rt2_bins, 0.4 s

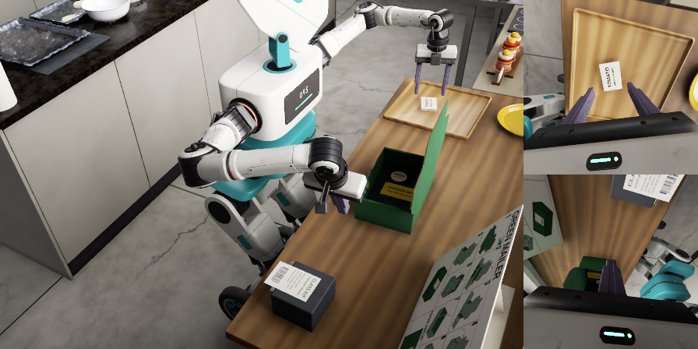R 448 -332 1020, -4 42 -91, -100 -9 0, 0. L 386 472 896, 0 -1 -100, 94 34 0, 79. Base. Camera 833 -1143 1869, -47 61 -63, 83 55 -8

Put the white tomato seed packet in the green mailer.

0 128 128 128 128 128 128 255 126 138 127 127 128 130 98 128 128 128
